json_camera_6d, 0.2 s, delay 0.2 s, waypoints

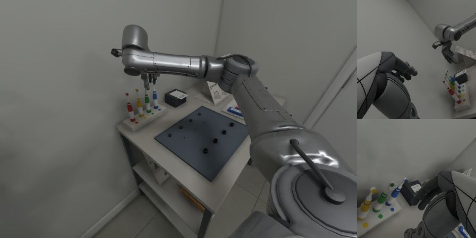R -136 -168 675, -3 73 68, 23 -66 72, 45, tips 14 20 134, 26 81 135, 6 81 135, -11 43 71. L -460 12 287, 21 22 95, -29 95 -16, 104, tips 9 10 133, 25 -112 135, 6 -113 135, -11 -113 131. Base. Head -32 37. Camera 554, 0 -80 -61
{"right": {"position": [-0.136, -0.168, 0.675], "rotation": [-0.973, -0.179, 0.145, 0.228, -0.655, 0.720], "gripper": 0.045, "thumb": [0.014, 0.020, 0.134], "index": [0.026, 0.081, 0.135], "middle": [0.006, 0.081, 0.135], "ring": [-0.011, 0.043, 0.071]}, "left": {"position": [-0.460, 0.012, 0.287], "rotation": [0.935, 0.242, -0.259, -0.288, 0.945, -0.156], "gripper": 0.104, "thumb": [0.009, 0.010, 0.133], "index": [0.025, -0.112, 0.135], "middle": [0.006, -0.113, 0.135], "ring": [-0.011, -0.113, 0.131]}, "base": [0.000, 0.000, 0.000], "head": [-0.560, 0.647]}

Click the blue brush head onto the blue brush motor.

{"done": true}
